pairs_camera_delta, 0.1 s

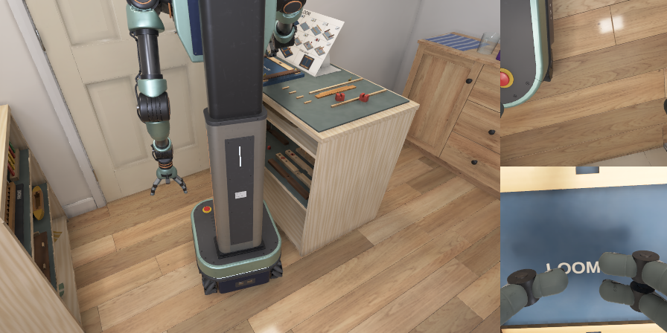R 105 -621 1731, 0 78 63, 50 54 -68, 22, tips 0 -20 130, 12 19 131, -12 19 131. L -378 115 1442, -6 79 61, -97 9 -22, 126, tips 0 75 145, 12 -74 147, -12 -74 147. Base. Camera 1480, 0 -78 -62

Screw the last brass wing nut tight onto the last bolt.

R: position x=+3 y=+5 z=-8 rotation rx=-0.1 ry=-2.0 rz=-1.6 grip=+1 thumb thumb_x=+0 thumb_y=+1 thumb_z=+0 index index_x=+0 index_y=-1 index_z=+0 middle middle_x=+0 middle_y=+0 middle_z=+0 | L: position x=+0 y=+0 z=+0 rotation rx=-0.1 ry=+0.0 rz=+0.0 | base forward=+0 left=+0 turn_left=+0.0
